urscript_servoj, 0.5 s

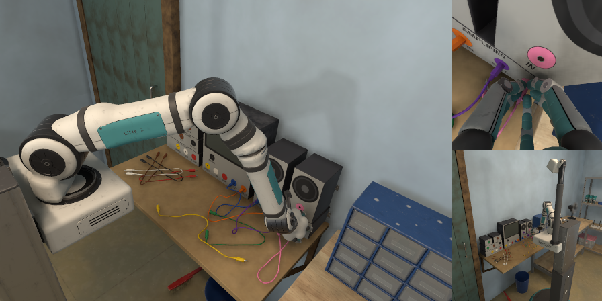R joints 41 66 89 -68 -32 140, 652 -353 62, 72 2 -69, -19 -96 -22, 15, tips 0 -14 147, 13 -5 147, 9 12 147, -10 15 147, -16 -6 147. Torso joints 894. Base. Camera -96 -623 853, 63 55 -55, 69 -72 7
servoj([0.7180, 1.1552, 1.5557, -1.1875, -0.5545, 2.4442])
rq_move(231)
set_thumb([0.000, -0.014, 0.147])
set_index([0.013, -0.005, 0.147])
set_middle([0.009, 0.012, 0.147])
set_ring([-0.010, 0.015, 0.147])
set_little([-0.016, -0.006, 0.147])
set_torso([0.894])
set_base([0.000, 0.000, 0.0000])

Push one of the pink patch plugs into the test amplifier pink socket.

servoj([0.7776, 1.2654, 1.5771, -0.9123, -0.9250, 2.1359])
rq_move(188)
set_thumb([0.000, -0.029, 0.146])
set_index([0.027, -0.009, 0.147])
set_middle([0.016, 0.023, 0.146])
set_ring([-0.020, 0.024, 0.144])
set_little([-0.030, -0.008, 0.144])
set_base([0.000, 0.000, 0.0001])
